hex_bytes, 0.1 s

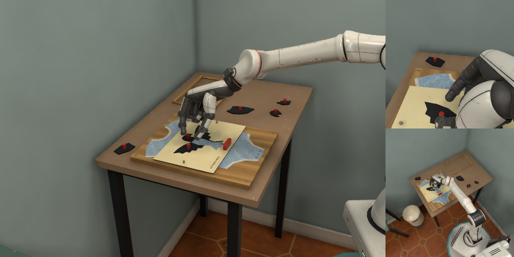R -23 666 1167, -31 85 -42, -81 -1 59, 17, tips 21 39 177, 22 94 178, 9 61 106, -14 57 94, -30 55 85. Base. Camera 745, -1 49 87, 100 3 0

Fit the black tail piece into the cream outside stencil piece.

7487D27718047E27F5ED38008008008017E3801800800800800800800800800800800800800
